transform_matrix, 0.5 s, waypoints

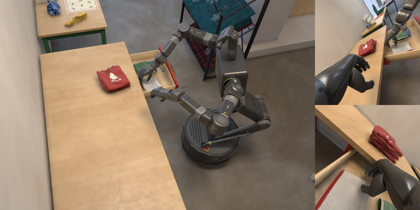R 622 -151 734, 15 6 -99, 92 36 16, 35, tips 15 22 124, 21 72 126, 4 72 125, -13 72 122, -28 74 110. L 535 189 933, 18 -17 -97, -71 66 -25, 40, tips 15 -20 124, 21 -74 125, 4 -74 125, -13 -75 122, -28 -77 109. Base. Camera 661 1394 2383, -6 -62 -78, -100 3 6
right matrix: -0.369 0.917 0.150 0.622 0.929 0.364 0.060 -0.151 0.000 0.161 -0.987 0.734; gripper: 0.035; thumb: 0.015 0.022 0.124; index: 0.021 0.072 0.126; middle: 0.004 0.072 0.125; ring: -0.013 0.072 0.122; little: -0.028 0.074 0.110
left matrix: -0.679 -0.711 0.180 0.535 -0.734 0.659 -0.167 0.189 0.000 -0.246 -0.969 0.933; gripper: 0.040; thumb: 0.015 -0.020 0.124; index: 0.021 -0.074 0.125; middle: 0.004 -0.074 0.125; ring: -0.013 -0.075 0.122; little: -0.028 -0.077 0.109
base: 0.000 0.000 0.000

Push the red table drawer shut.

right matrix: -0.313 0.921 0.233 0.587 0.950 0.304 0.075 -0.176 -0.002 0.244 -0.970 0.842; gripper: 0.036; middle: 0.004 0.071 0.125; ring: -0.013 0.073 0.122; little: -0.028 0.075 0.110
left matrix: -0.679 -0.711 0.180 0.535 -0.734 0.658 -0.168 0.189 0.001 -0.246 -0.969 0.933; thumb: 0.015 -0.019 0.124; middle: 0.004 -0.075 0.125
